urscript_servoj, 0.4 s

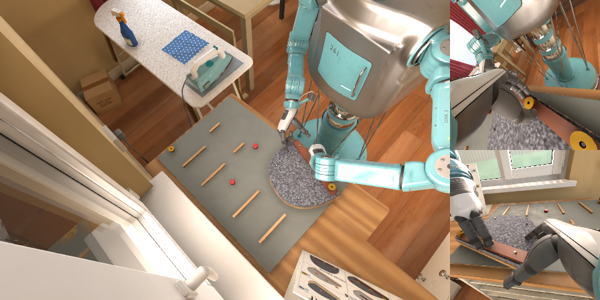R joints 4 13 -44 116 3 -50 66, 363 60 56, -1 72 -70, 100 -3 -4, 67, tips 15 -12 123, 16 97 126, 6 44 75. L joints 83 49 -105 101 115 -57 -84, 370 174 67, 0 1 -100, 52 85 1, 34, tips 15 -22 124, 24 -71 125, 7 -71 125. Torso joints 303. Base. Camera 795 418 1043, -17 -45 -88, -83 55 -12
servoj([0.0688, 0.2205, -0.7684, 2.0256, 0.0536, -0.8785, 1.1574]) # right
rq_move(76) # right
set_thumb([0.015, -0.012, 0.123]) # right
set_index([0.016, 0.097, 0.126]) # right
set_middle([0.006, 0.044, 0.075]) # right
servoj([1.4497, 0.8545, -1.8368, 1.7680, 2.0001, -0.9923, -1.4718]) # left
rq_move(165) # left
set_thumb([0.015, -0.022, 0.124]) # left
set_index([0.024, -0.071, 0.125]) # left
set_middle([0.007, -0.071, 0.125]) # left
set_torso([0.303])
set_base([0.000, 0.000, 0.0000])

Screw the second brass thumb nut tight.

servoj([0.0775, 0.2167, -0.7707, 2.0161, 0.0714, -0.9028, 1.1580]) # right
rq_move(82) # right
set_index([0.013, 0.093, 0.126]) # right
set_middle([0.006, 0.043, 0.075]) # right
servoj([1.5148, 1.0361, -1.9892, 2.0343, 1.5779, -0.5240, -0.5979]) # left
set_torso([0.301])
set_base([0.000, 0.000, 0.0003])
